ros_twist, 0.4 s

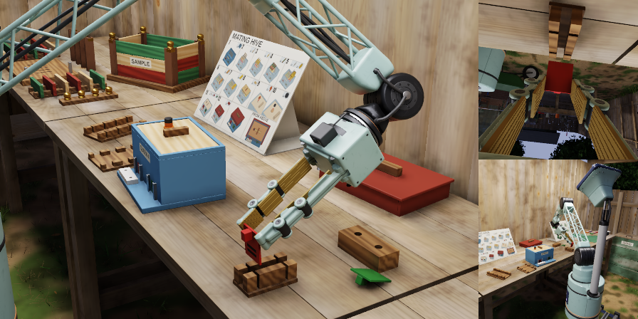R 109 -705 118, -67 48 -56, -58 -81 0, 49. Base. Camera -806 -1092 634, 84 39 -37, 42 -91 0

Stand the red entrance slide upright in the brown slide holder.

twist: {linear: {x: 0.008, y: 0.001, z: -0.035}, angular: {x: 0.05, y: 0.08, z: 0.01}}
gripper: {position: 0.044}
cmd_vel: {linear: {x: 0.000, y: 0.000}, angular: {z: 0.000}}
